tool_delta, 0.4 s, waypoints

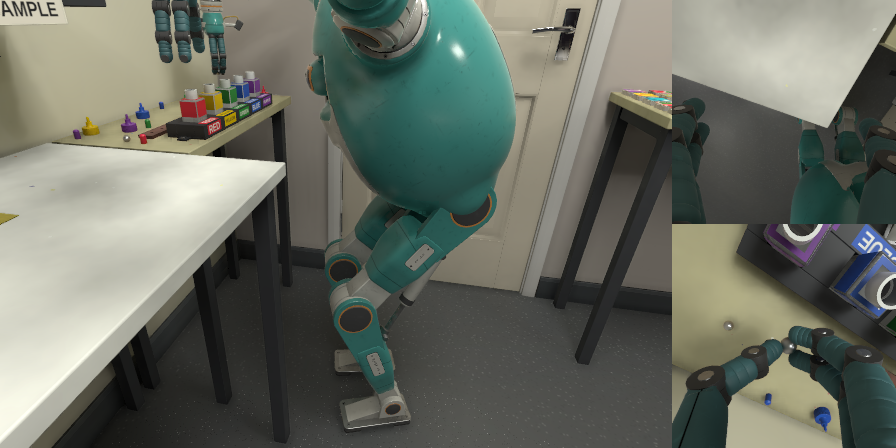R -349 144 1267, -2 100 1, 40 2 -92, 4, tips 0 -10 144, 12 12 146, -12 11 146. L -209 41 622, 0 100 0, -10 0 100, 126, tips 0 75 145, 12 -74 147, -12 -74 147. Base. Camera 1056, 0 46 89, 100 -1 0

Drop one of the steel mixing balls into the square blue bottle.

R537572484499502466496t500505498i500494498m500495499 B500500500
